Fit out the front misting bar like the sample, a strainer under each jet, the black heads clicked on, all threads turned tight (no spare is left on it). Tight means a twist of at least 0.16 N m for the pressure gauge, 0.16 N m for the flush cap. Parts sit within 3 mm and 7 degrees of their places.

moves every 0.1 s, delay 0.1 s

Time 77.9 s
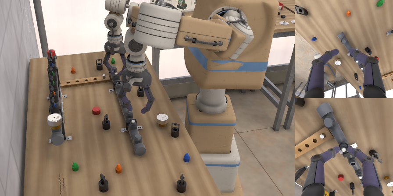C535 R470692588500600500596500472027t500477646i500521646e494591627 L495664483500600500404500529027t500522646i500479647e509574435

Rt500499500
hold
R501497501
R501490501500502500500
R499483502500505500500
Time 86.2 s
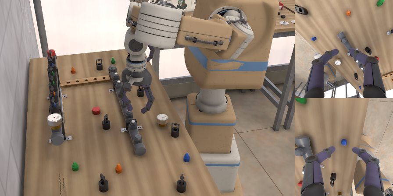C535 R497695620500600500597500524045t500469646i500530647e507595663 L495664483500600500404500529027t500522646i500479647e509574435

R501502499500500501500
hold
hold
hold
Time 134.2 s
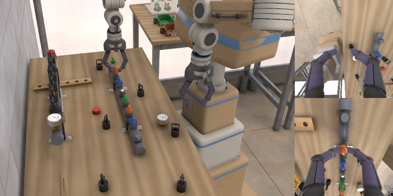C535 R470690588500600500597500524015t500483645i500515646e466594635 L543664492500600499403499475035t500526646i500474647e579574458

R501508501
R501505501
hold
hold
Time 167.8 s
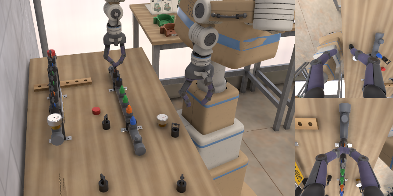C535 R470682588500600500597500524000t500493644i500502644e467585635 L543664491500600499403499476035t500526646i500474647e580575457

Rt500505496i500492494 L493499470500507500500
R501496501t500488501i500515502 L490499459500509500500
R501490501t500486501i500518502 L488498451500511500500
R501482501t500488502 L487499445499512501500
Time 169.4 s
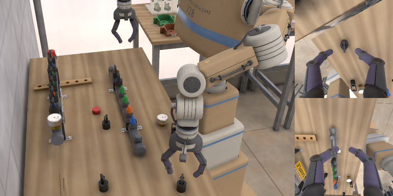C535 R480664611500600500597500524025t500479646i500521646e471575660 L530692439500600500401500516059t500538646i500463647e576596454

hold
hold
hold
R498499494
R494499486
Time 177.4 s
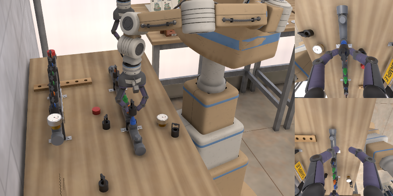C535 R479664611501600500597499524024t500479646i500520647e471575660 L491679504500600500403500476023t500520646i500480646e539590488

hold
L502499499
hold
hold
L502506499500502500500
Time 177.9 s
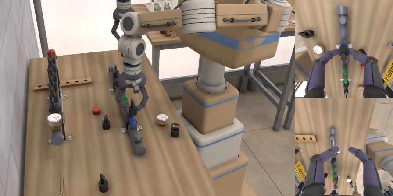C535 R480664611501600500597500524024t500479646i500520647e471575660 L491679503500600500403500476023t500520646i500480646e540590488

L501512499500503500500
L501514499
L502512500
L502511500
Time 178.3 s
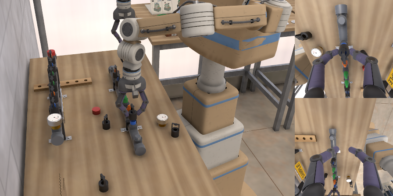C535 R479664611501600500597499524024t500479646i500520647e471575660 L491685503500600500402500479023t500520646i500480646e539593488

L502511500
L502509500
L503508500
L503504500
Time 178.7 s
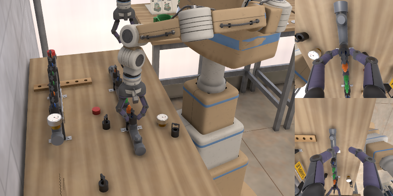C535 R480664611501600500597500524024t500479646i500520647e471575660 L491690503500600500402500479023t500520646i500481646e538596488

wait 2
Lt500491497i500512496
Lt500500499i500501500
Lt500502500i500498500
Lt500504500i500496500
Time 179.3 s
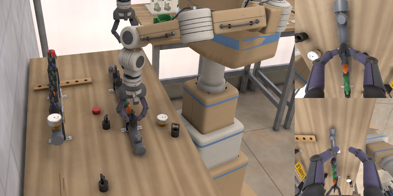C535 R480664611501600500597499524024t500479646i500520647e471575660 L491690503500600500402500479026t500522646i500479647e538596488

Lt500505500i500495500
Lt500505500i500495500
Lt500502500i500497500
L501499500
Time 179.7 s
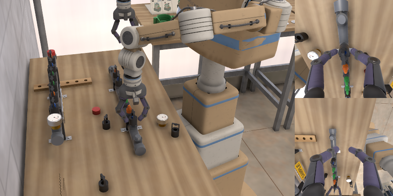C535 R479664611501600500597499524024t500479646i500520647e471575660 L491690503500600500402500479036t500527646i500474647e538597488

L501496500
L502489499
L502482499500499500500
L502478500500498500500
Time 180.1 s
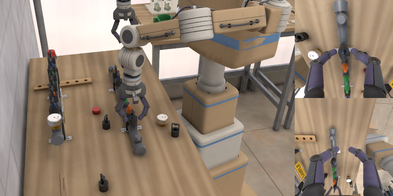C535 R479664611501600500597499524024t500479646i500520647e471575660 L491687503500600500402500479036t500527646i500474647e539594488

L502477500
L502481500500498500500
L502487500
hold
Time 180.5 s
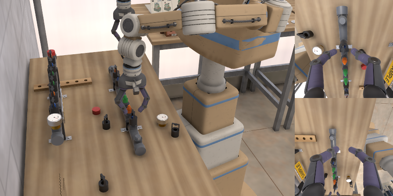C535 R480664611501600500597499524024t500479646i500520647e471575660 L491679503500600500403500476036t500527646i500474647e540590488

hold
hold
Lt500496500i500505500
hold
Lt500496500i500505500
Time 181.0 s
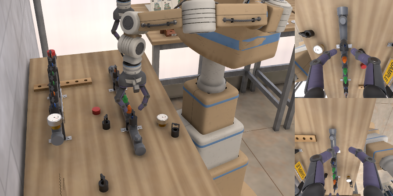C535 R480664611501600500597499524024t500479646i500520647e471575660 L491678503500600500403500476033t500525646i500475647e540589488

Lt500496500i500505500
Lt500496500i500505500
Lt500496500i500505500
Lt500496500i500505500
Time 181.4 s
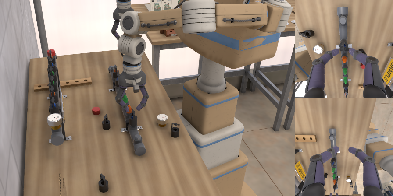C535 R480664611501600500597499524024t500479646i500520647e471575660 L491678503500600500403500476022t500520646i500481647e540589488

Lt500496500i500505500
Lt500496500i500505500
Lt500496500i500505500
Lt500496500i500505500
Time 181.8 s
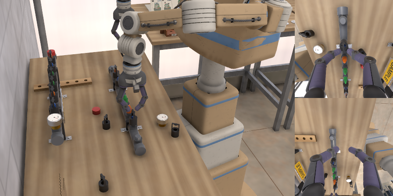C535 R480664611501600500597499524024t500479646i500520647e471575660 L491678503500600500403500476012t500515646i500487647e540589488

Lt500496500i500505500
Lt500496500i500505500
Lt500496500i500506500
Lt500496501
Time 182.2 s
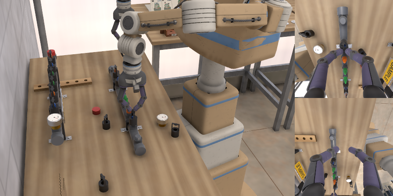C535 R480664611501600500597499524024t500479646i500520647e471575660 L491678503500600500403500476002t500510646i500492647e540589488

Lt500496500
Lt500499500i500502499
Lt500489494i500517491
Lt500494497i500511495
Lt500496499i500506498
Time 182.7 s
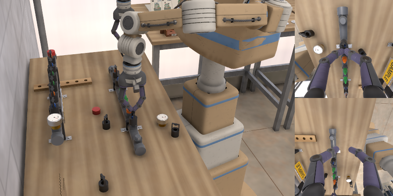C535 R480664611501600500597499524024t500479646i500520647e471575660 L491678503500600500403500476000t500507646i500495647e540589488

Lt500498499i500505498
L503499500
hold
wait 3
L502501499i500505498
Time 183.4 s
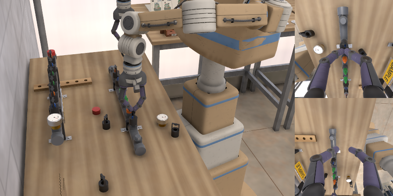C535 R480664611501600500597499524024t500479646i500520647e471575660 L491679503500600500403500476000t500508646i500495647e540589487

L502505499
L502508500i500504498
L502512500t500497498
R501499499 L502515499t500497498
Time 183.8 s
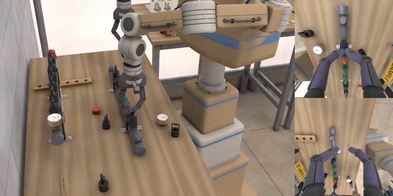C535 R480664611500600500597500524024t500479646i500520647e471575660 L491680504500600500403500476000t500510646i500498644e539591488

L502517499t500489495i500510496
L503516499501501499500t500473485i500528482
L503514499t500466478i500536472
L503510499500500499500t500468479i500536473
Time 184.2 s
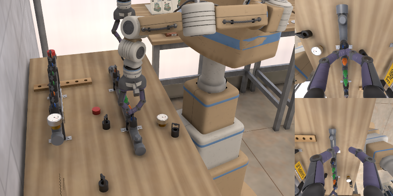C535 R480664611500600500597500524024t500479646i500520647e471575660 L491682503499600500403500477000t500509645i500500641e539592488

L503504499t500472483i500532479
L503501499t500475487i500528484
Lt500497499i500498502
hold
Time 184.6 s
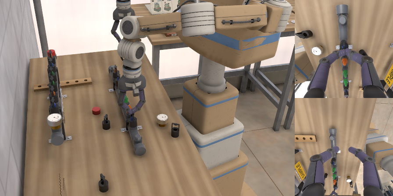C535 R479664611501600500597499524024t500479646i500520647e471575660 L491682503500600500403500477000t500510646i500500642e539592488

Lt500495498i500500501
Li500501501
Lt500497498i500498502
Lt500509500i500484505
Lt500522500i500468505
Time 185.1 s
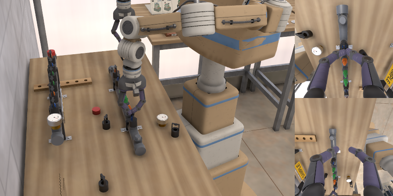C535 R479664611500600500597500524024t500479646i500520647e471575660 L491682503500600500403500477000t500513646i500500642e539592488

Lt500525500i500463505
Li500460504
Li500475501
Li500492500
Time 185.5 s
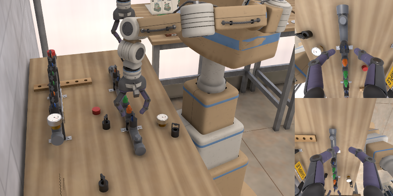C535 R479664611501600500597499524024t500479646i500520647e471575660 L491683503501600500403501477059t500537646i500462646e539592488

L502498500i500501500
hold
L502496500
hold
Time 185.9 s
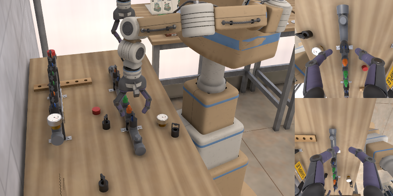C535 R479664611501600500597500524024t500479646i500520647e471575660 L491682503501600500403501477060t500538646i500462646e539592488

L501497500
L502493500
L503486500500499500500
L511482499500493500500e506488493
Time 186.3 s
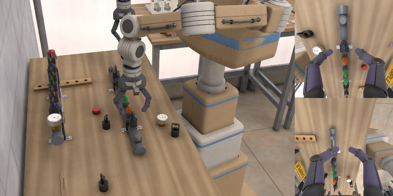C535 R479664611501600500597499524024t500479646i500520647e471575660 L491679503500600500403500476059t500538646i500462646e540590488

L524483499500484500500e513483484
L536487500500476500500e519482477
L542494500501471500500e521491474
L544498500501468500500e522495474
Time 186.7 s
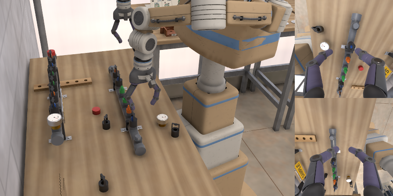C535 R480664611501600500597499524024t500479646i500520647e471575660 L504674503499600500416500446059t500538646i500462646e548583478

L545501500501468499500e521496478
L544505500501469499500e519501480
L544514500500469499500
L536524500500474499500
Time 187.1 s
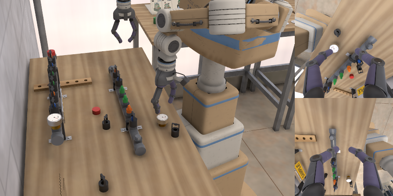C535 R480664611501600500597499524024t500479646i500520647e471575660 L523677503499600500449500414059t500538646i500462646e556584468

L525533500500482499500
L514532500500491499500
L506525500
L502514501
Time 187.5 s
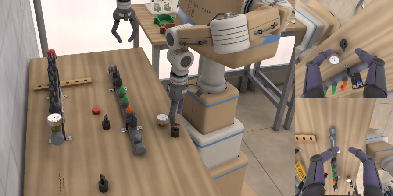C535 R479664611501600500597499524024t500479646i500520647e471575660 L529690503500600500464500407059t500538646i500462646e557594466

L501505501500500500500
hold
hold
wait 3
L500499500
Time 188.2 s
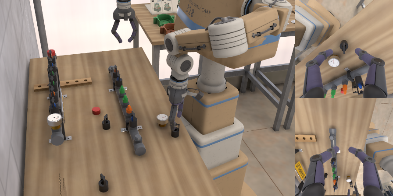C535 R480664611500600500597500524024t500479646i500520647e471575660 L529692503500600500464500407059t500538646i500462646e556595466

hold
hold
hold
L502506501t500495500i500505500
L502513501500499501500
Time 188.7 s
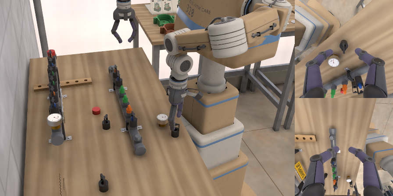C535 R480664611500600500597500524024t500479646i500520647e471575660 L529692503500600500464500407059t500538646i500462646e556596466

L501517500t500495500i500505500
L501517500t500495500i500505500
L501516500t500495500i500505500
L501513500t500495500i500505500
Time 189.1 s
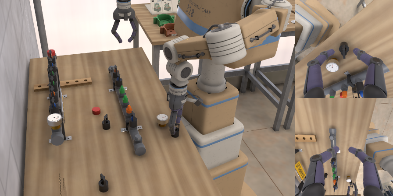C535 R480664611500600500597500524024t500479646i500520647e471575660 L529700503500600500465500406047t500532646i500468647e555602466

L501507500t500495500i500505500
Lt500495500i500505500
Lt500495500i500505500
Lt500495500i500505500
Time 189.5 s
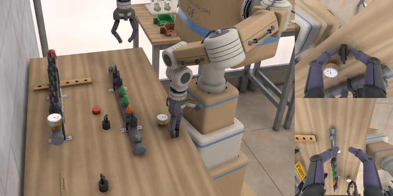C535 R480664611500600500597500524024t500479646i500520647e471575660 L529703503500600500465500406035t500525646i500474647e555604467

Lt500495500i500505500
Lt500495500i500505500
Lt500498500i500505500
L501497501t500495498i500509497
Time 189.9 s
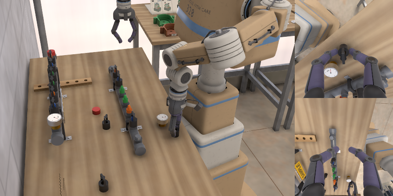C535 R480664611500600500597500524024t500479646i500520647e471575660 L529703503500600500465500406027t500521646i500478647e555603467

L501491501t500489495i500517493
L501481500t500483493i500524490e500485499
L501468500e502476500
L500458502500501500500e504471499
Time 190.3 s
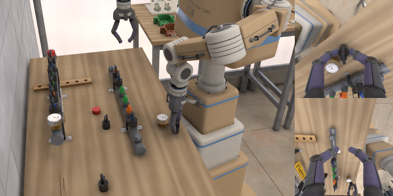C535 R480664611501600500597499524024t500479646i500520647e471575660 L529695503499600500465500406023t500520645i500480646e556597466

L494452508500504499500t500484494e499467505
L485453516500509499500e491466515
L474466528500516500500
L467482536500521500500
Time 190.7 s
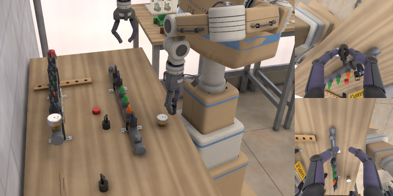C535 R480664611500600500597500524024t500479646i500520647e471575660 L522677510499600500452500412023t500519645i500480646e552584472

L466492536500521499500
L468497533500519500500
L477499525501514501500
L487499516501510501500
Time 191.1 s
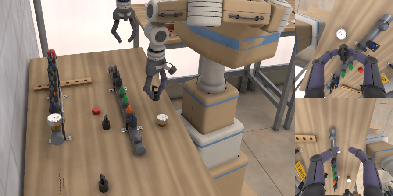C535 R479664611501600500597499524024t500479646i500520647e471575660 L509676524501600500430501428023t500519645i500480646e541584487

L495499507
hold
hold
hold
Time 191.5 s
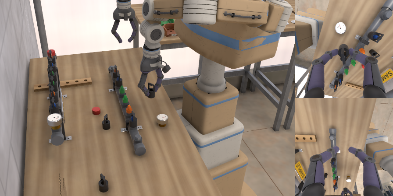C535 R480664611500600500597500524024t500479646i500520647e471575660 L507676526500600501427501431023t500519645i500480646e540584489

hold
hold
L502499499
hold
hold
L502499499
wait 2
B502501491
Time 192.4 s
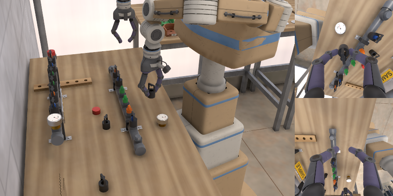C535 R479664611501600500597499524024t500479646i500520647e471575660 L507676526500600501427501431023t500519645i500480646e540584489

B505504476
B508506460
B510508448
B512509438
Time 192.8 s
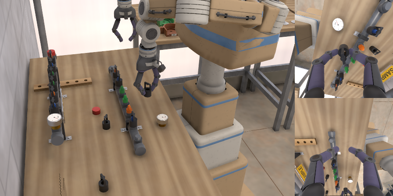C535 R481664617501600500599499515024t500479646i500520647e478575667 L501676529500600501422501438023t500519645i500480646e528584490

B513509433
B513509433
B512509438
B510508448
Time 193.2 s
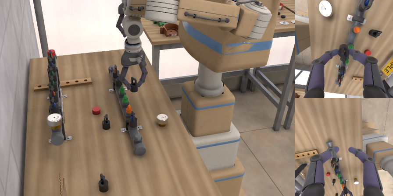C535 R485664629501600500600499496024t500479646i500520647e493575679 L488676539500600501411501454023t500519645i500480646e507584495

B507505464
B504503480
hold
hold
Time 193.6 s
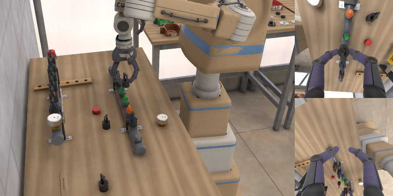C535 R488664634500600500599500486024t500479646i500520647e499575682 L483676544500600501407501463023t500519645i500480646e500584498

hold
hold
hold
L499499506500503500500
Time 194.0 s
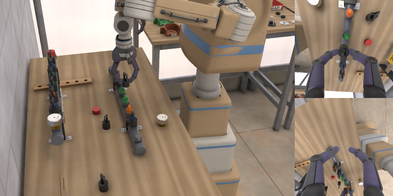C535 R488664634500600500599500486024t500479646i500520647e498575682 L483676544500600501407501463023t500519645i500480646e500584497

L496499514500506500500
L493500522500509500500
L492502525500511501500
L495506519500509501500
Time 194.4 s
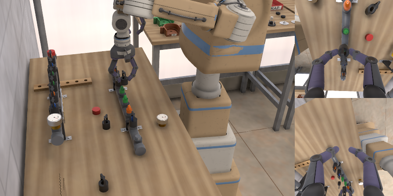C535 R488664634500600500599500486024t500479646i500520647e498575682 L480676551501600500404501472023t500519645i500480646e499584507

L498509509
L500506501501501500500
hold
hold
